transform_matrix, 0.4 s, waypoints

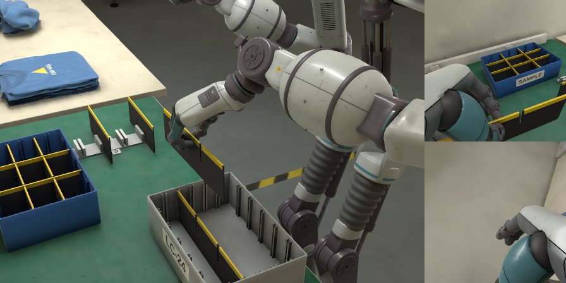R 439 -478 381, 91 42 6, 42 -91 0, 119, tips 21 -14 152, 30 130 154, 6 130 155. L 484 52 206, -4 -40 -92, -100 5 2, 0, tips 23 -50 151, 31 -69 152, 6 -68 150. Camera 888 953 812, -38 -76 -53, -89 45 0
right matrix: -0.052 0.418 0.907 0.439 -0.028 -0.908 0.417 -0.478 0.998 -0.004 0.059 0.381; gripper: 0.119; thumb: 0.021 -0.014 0.152; index: 0.030 0.130 0.154; middle: 0.006 0.130 0.155
left matrix: -0.040 -0.998 -0.038 0.484 -0.917 0.052 -0.396 0.052 0.397 0.018 -0.917 0.206; gripper: 0.000; thumb: 0.023 -0.050 0.151; index: 0.031 -0.069 0.152; middle: 0.006 -0.068 0.150

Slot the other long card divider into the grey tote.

right matrix: -0.052 0.417 0.908 0.439 -0.028 -0.909 0.416 -0.478 0.998 -0.004 0.059 0.381
left matrix: -0.058 -0.996 -0.061 0.461 -0.919 0.077 -0.387 0.215 0.391 0.033 -0.920 0.189; thumb: 0.024 -0.058 0.149; index: 0.030 -0.064 0.150; middle: 0.007 -0.064 0.147
